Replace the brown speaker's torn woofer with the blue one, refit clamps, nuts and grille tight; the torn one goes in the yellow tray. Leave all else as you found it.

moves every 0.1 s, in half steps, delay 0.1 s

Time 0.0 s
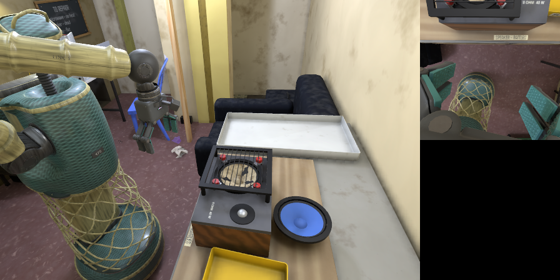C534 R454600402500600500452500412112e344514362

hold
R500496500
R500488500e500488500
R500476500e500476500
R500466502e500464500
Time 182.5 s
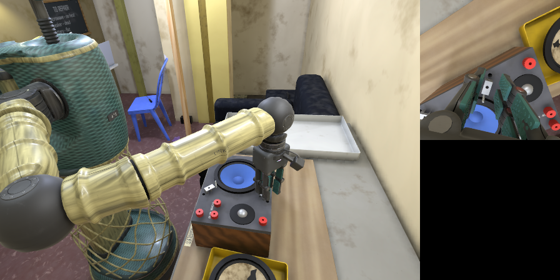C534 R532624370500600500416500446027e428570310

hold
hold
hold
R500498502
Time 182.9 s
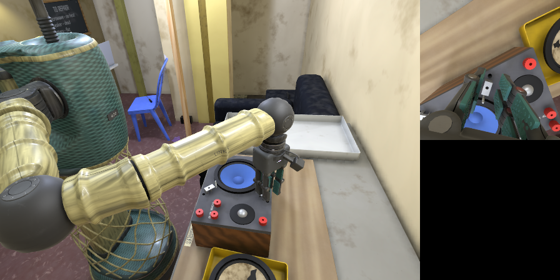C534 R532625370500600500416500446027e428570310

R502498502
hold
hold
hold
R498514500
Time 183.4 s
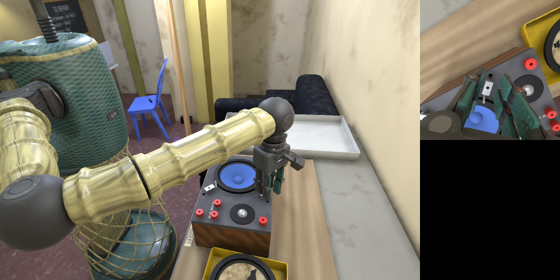C534 R533625370500600500416500446027e428570311

R498530500500502500500
R498534500
R500528500
R500520500
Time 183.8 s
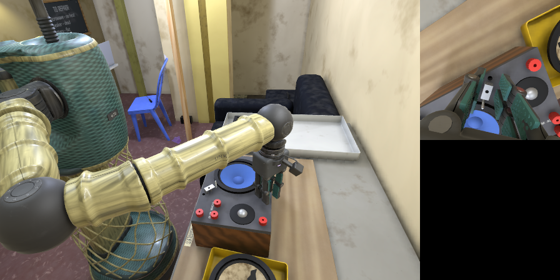C534 R532629370500600500416500447027e428572310

R500512502
hold
hold
R498500500500500500473
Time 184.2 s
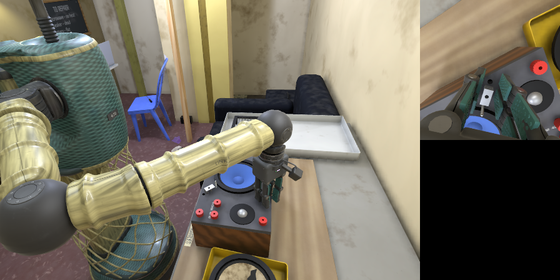C534 R532633370500600500416500446027e428573311

hold
hold
hold
hold
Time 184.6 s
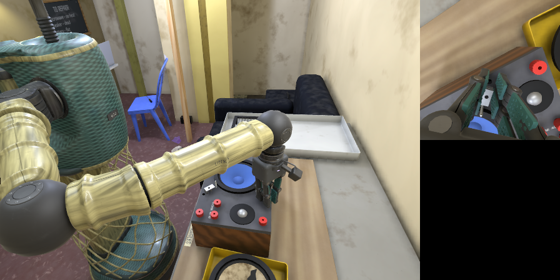C534 R532633370500600500416500447015e427573310

hold
R500478502e500498500
R500458504e500490500
R493452514
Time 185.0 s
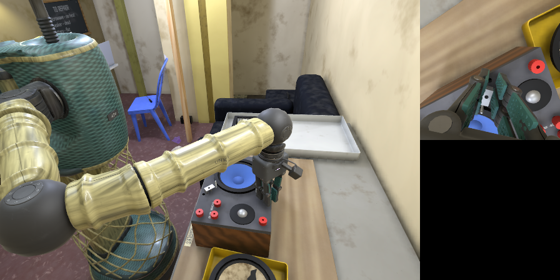C534 R532630370500600500416500447015e427573310

R486460525
R484490527500498500500
R488514521
R493520512
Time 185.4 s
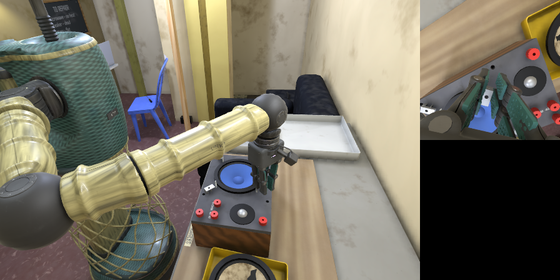C534 R530625374500600500416500446015e427569310

hold
hold
hold
hold
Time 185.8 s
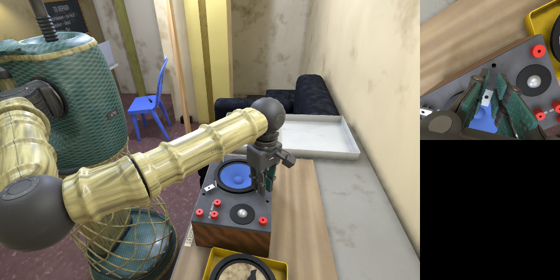C534 R529627375500600501416500446015e427570310

R498500502
R498502502
R500506502
R500508502
R500510502
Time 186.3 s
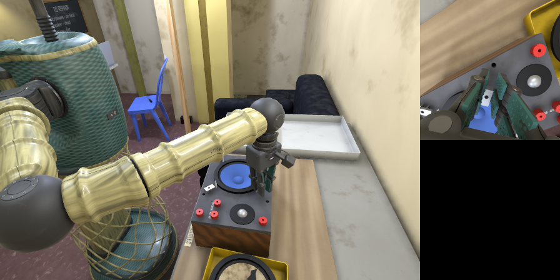C534 R529627375500600501416500446015e427570310

R500510500
R500510500
R500510500
R500510502
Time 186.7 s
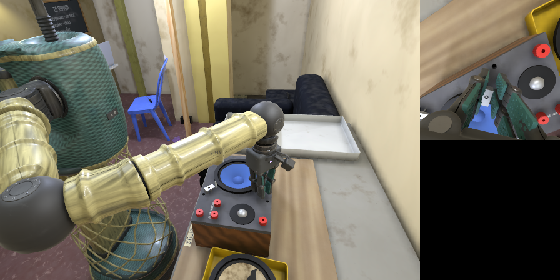C534 R529630375500600501416500446015e427571310

R500510502
R500510502
R498510500
hold
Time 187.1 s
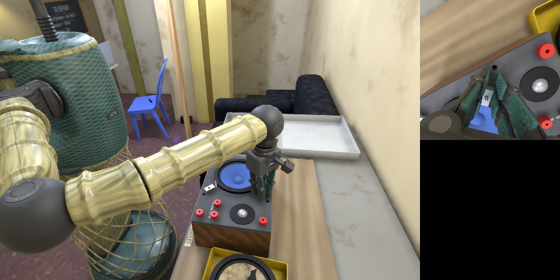C534 R529632376500600501416500446015e427572310

hold
R500500502
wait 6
R498500500500500500512
hold
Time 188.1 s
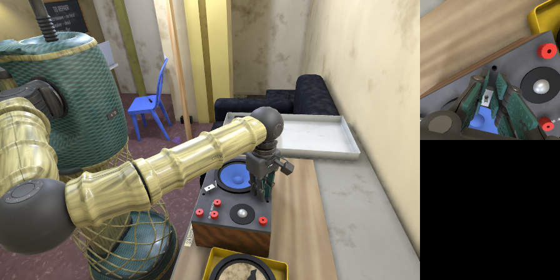C534 R529633375500600501416500446015e427572310

hold
hold
R500488502e502502500
R500466502e500492500
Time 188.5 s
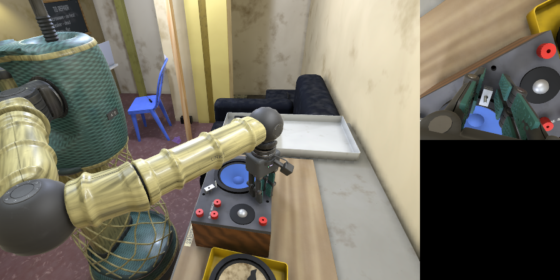C534 R529633375500600501416500446027e427572310

R505452514500482500500e511482509
R513450539500452500500e526476522
R523464568500424500500e542484535
R532478589498404500500e555492548
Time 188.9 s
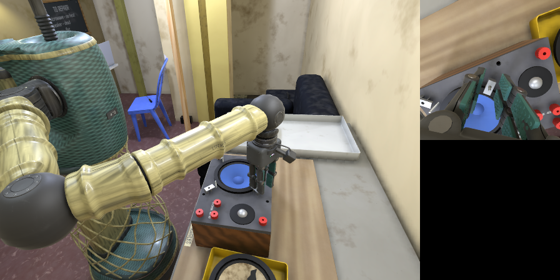C534 R530625379500600501426501433027e430569312

R533490601498396500500e566496561
R532500607500392500500e567502567
R535500603502396500500e559502565
R533498601502398500500e559502569
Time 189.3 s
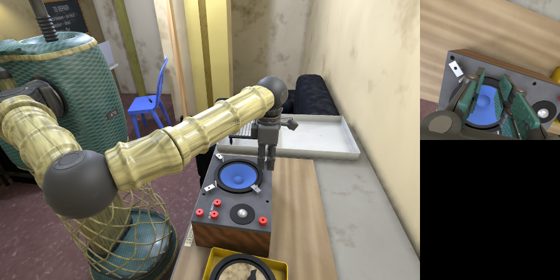C534 R538622402499600500501500400027e446568328

R526506582500416500500e544504555
R516518551500444498500e526510534
R508520525500470498500
hold
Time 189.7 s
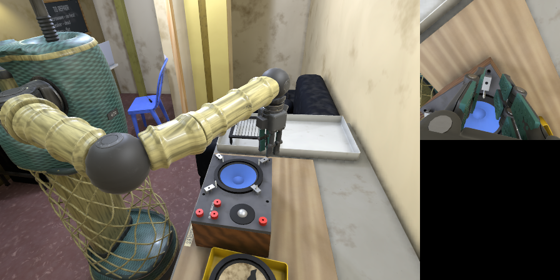C534 R542623416499600500550500413027e453569336

hold
hold
hold
R500516500
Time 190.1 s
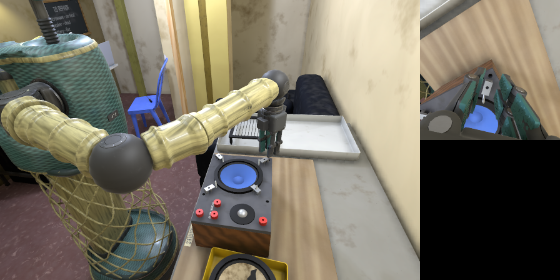C534 R543625417500600500554500416027e453569337

R500530500
R500534502
R500528502
R500518500e500518498
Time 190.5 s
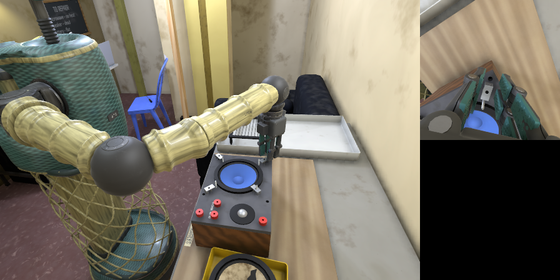C534 R543630417500600500554500416027e453571337

R500510500e502516498
R500506500e500506500
hold
hold
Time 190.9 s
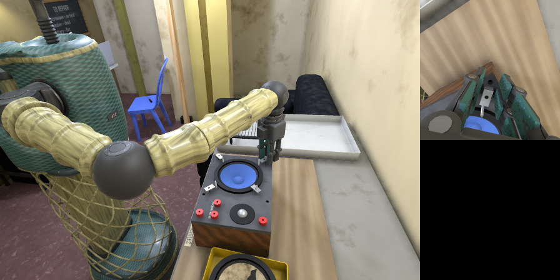C534 R543633417500600500554500416027e453574337

R498498502500500500473
hold
R500500500
hold
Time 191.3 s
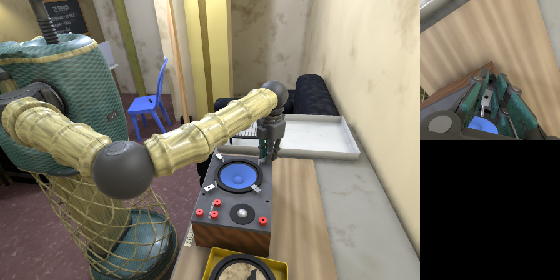C534 R543633417500600500554500416015e453573337

hold
hold
R500480500
R498460500
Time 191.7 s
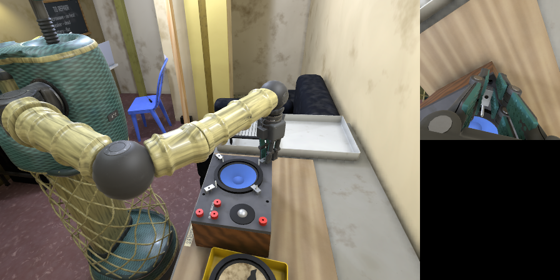C534 R543631417500600500554500416015e453573337

R488452493e489478487
R477460486e484486479
R473488484
R479514484
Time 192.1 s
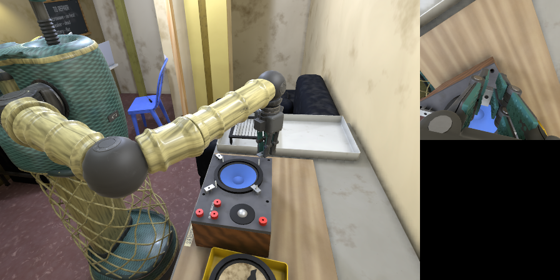C534 R540624415500600500554500416015e451569334

R486522493
hold
R500500502
hold
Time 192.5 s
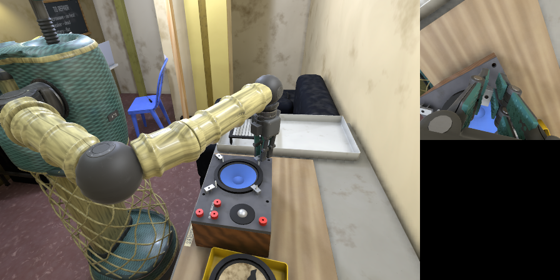C534 R537627414500600500554500416015e449570332

hold
R500502500
hold
R500506500
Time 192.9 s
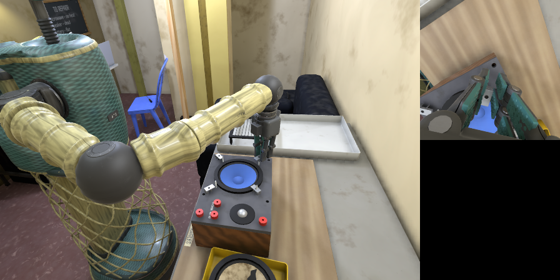C534 R537627414500600500554500416015e449570332

R500508500
R500510502
R500510502
R500510502
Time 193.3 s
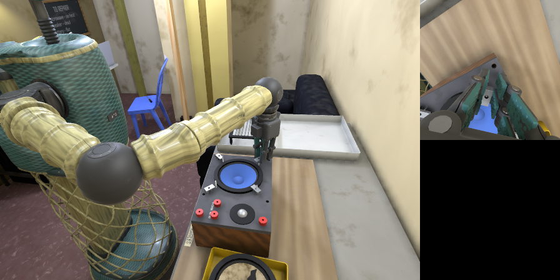C534 R537629414500600500554500416015e449571332

R500510500e498512498
R500510500
R500510500
R500508500
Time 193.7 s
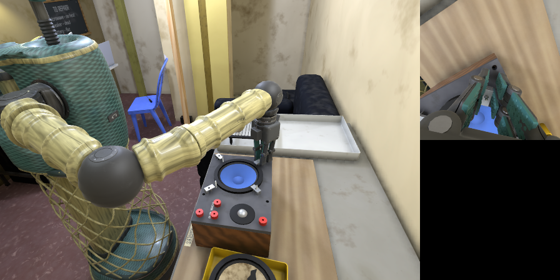C534 R537631414500600500554500416015e449573332

R500510502
hold
R500502500
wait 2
R500500500500500500512
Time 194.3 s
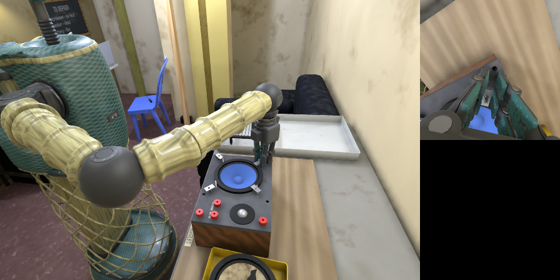C534 R537633414500600500554500416015e449573332

hold
hold
hold
R500488502
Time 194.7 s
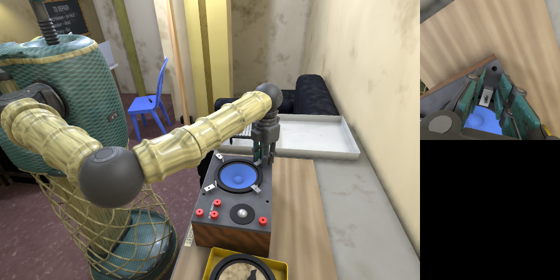C534 R537633414500600500554500416027e449573332

R500468502e502488502
R486452505500482500500e496480496
R461450513500450500500e487478485
R434462521500422500500e480484476
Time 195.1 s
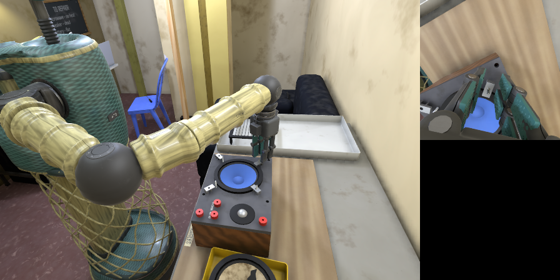C534 R535626415500600500562500422027e449570331

R414478528500404502500e476494472
R401492533502396502500e472500468
R397498535502394502500e474504472
R397500535500394502500e480504478
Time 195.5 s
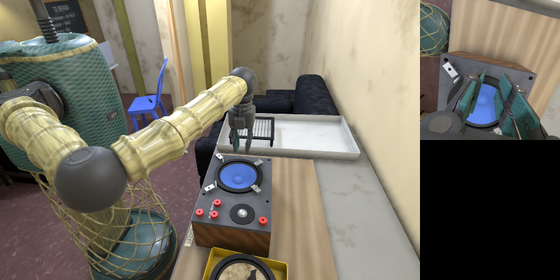C534 R514621422501600500600499492027e443568324

R399500533500398502500e483508483
R418502528502414502500e487504487
R447520518502444502500e491516489
R473522508502472502500
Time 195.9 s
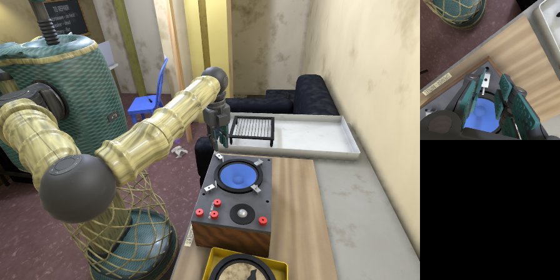C534 R497622427501600500588500548027e440569321

R492512503500490502500
hold
hold
hold
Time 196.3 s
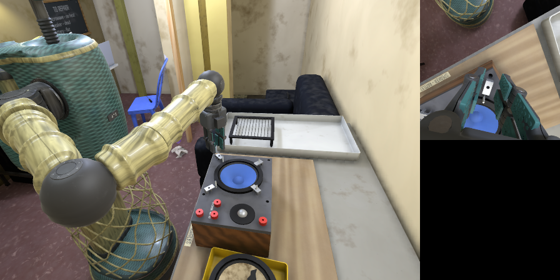C534 R495624427500600500584500554027e440571321

R502516502
R502530504
R500534504
R500528502e500518498
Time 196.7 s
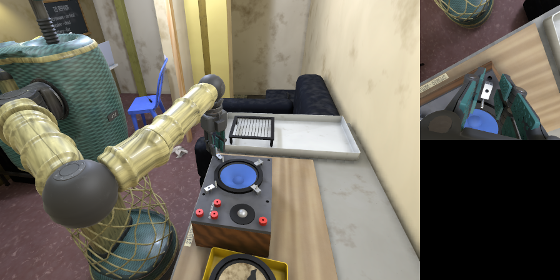C534 R496629428500600500584500554027e440573321

R500520500e498516498
R500512500e498512498
hold
hold
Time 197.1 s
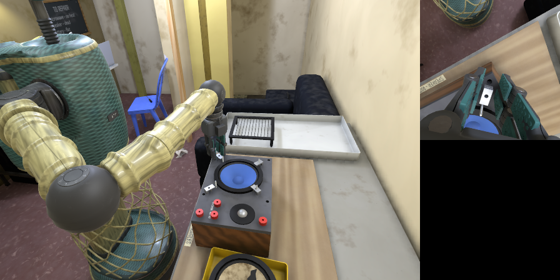C534 R496632428500600500584500554027e440575321

R500500502
R500500500500502500473
hold
hold
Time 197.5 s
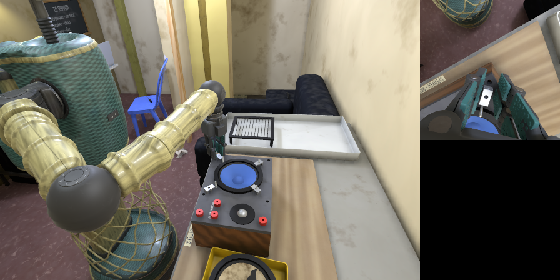C534 R496633428500600500585500553016e440575321

hold
hold
hold
R500478502
R502458500
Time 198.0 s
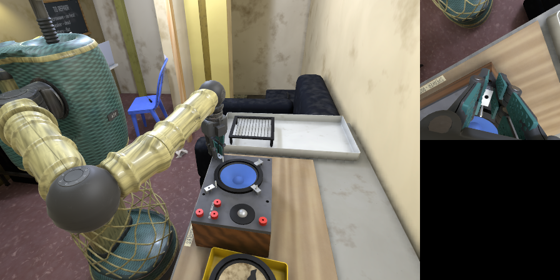C534 R496633428500600500585500553015e440575321

R507452488e497478492
R514462477500498500500
R516490473
R514516477
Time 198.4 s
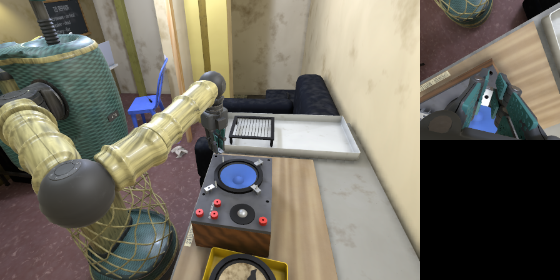C534 R498623425500600500584500554015e438570320

R507522488
hold
hold
R500498500
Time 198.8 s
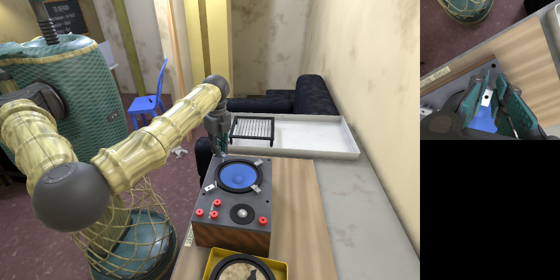C534 R499627422500600500584500554015e437571319

hold
hold
R500500500
hold
R500504500
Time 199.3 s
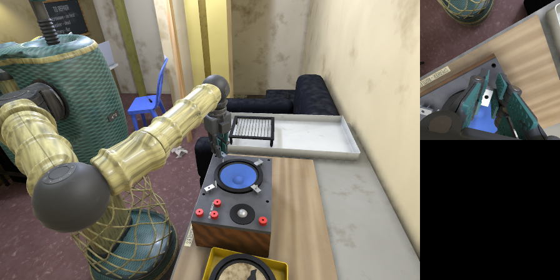C534 R499627422500600500584500554015e437571319

R500508500
R500510500
R500510500e500514498
R500510502
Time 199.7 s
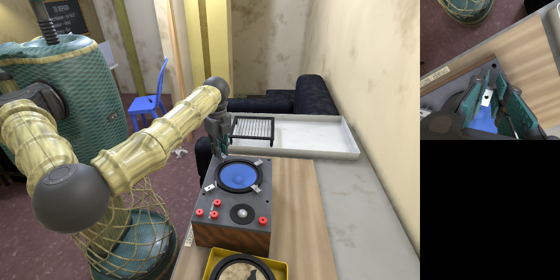C534 R499628422500600500584500554015e437572319

R500512502
R500512500
R500510500
R500510500
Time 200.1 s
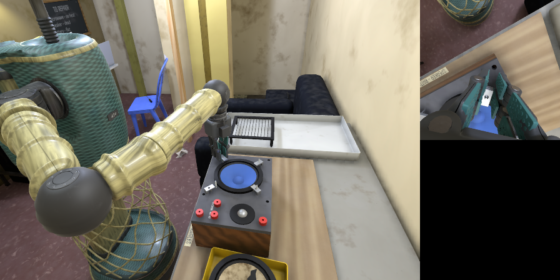C534 R499631422500600500584500554015e437574319

R500510502
R500506502
hold
hold
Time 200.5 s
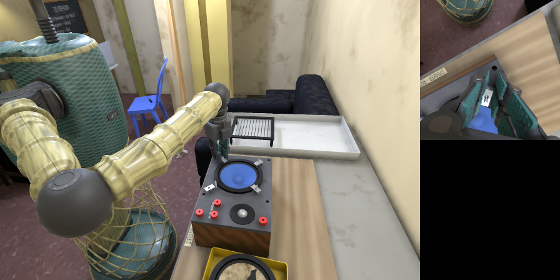C534 R499633422500600500584500554015e437575319

R500500500500500500512
hold
hold
hold
